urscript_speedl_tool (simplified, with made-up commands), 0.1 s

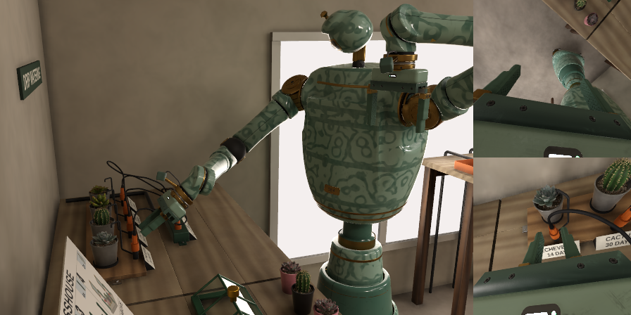R -263 511 1187, -76 60 -25, -31 -1 95, 32. L 353 182 1001, 0 100 0, -64 0 77, 110. Base. Camera 613, 0 25 97, 100 1 0

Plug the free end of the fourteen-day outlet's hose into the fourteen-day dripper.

right: speedl(in_tool([0.014, 0.000, -0.196, -0.03, -0.01, 0.01]), a=5)
right: rq_move(177)
left: speedl(in_tool([0.000, 0.000, 0.000, 0.00, 0.00, 0.00]), a=5)
left: rq_move(0)
set_base([0.000, 0.000, 0.00])
